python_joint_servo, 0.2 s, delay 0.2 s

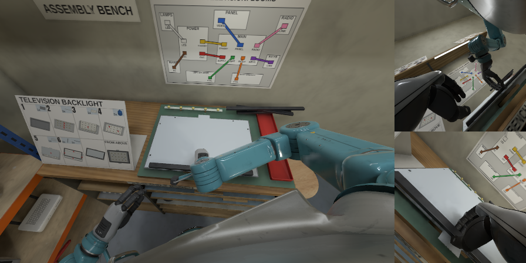R joints 50 32 -92 125 10 -106 111, 344 -121 67, 0 0 -100, 92 -38 0, 14, tips 15 33 124, 21 62 125, 4 62 125. L joints 15 58 -79 112 -125 -44 154, 302 99 112, 56 -66 -50, -33 38 -87, 20, tips 15 -29 124, 21 -64 125, 4 -64 125. Torso joints 389. Base. Head -20 52. Camera 113 -26 619, 58 -21 -79, -34 -94 0
right.servo_j([0.868, 0.555, -1.610, 2.177, 0.181, -1.845, 1.932])
right.gripper.move(0.014)
right.move_thumb(0.015, 0.033, 0.124)
right.move_index(0.021, 0.062, 0.125)
right.move_middle(0.004, 0.062, 0.125)
left.servo_j([0.263, 1.014, -1.384, 1.951, -2.180, -0.772, 2.687])
left.gripper.move(0.020)
left.move_thumb(0.015, -0.029, 0.124)
left.move_index(0.021, -0.064, 0.125)
left.move_middle(0.004, -0.064, 0.125)
torso.move(0.389)
base.move(0.000, 0.000, 0.000)
head.move(-0.348, 0.906)

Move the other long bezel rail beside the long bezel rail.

right.servo_j([0.870, 0.554, -1.598, 2.189, 0.191, -1.865, 1.933])
right.gripper.move(0.000)
right.move_thumb(0.018, 0.057, 0.115)
right.move_index(0.020, 0.046, 0.120)
right.move_middle(0.004, 0.052, 0.122)
left.move_thumb(0.015, -0.029, 0.125)
left.move_middle(0.004, -0.064, 0.126)
head.move(-0.346, 0.906)
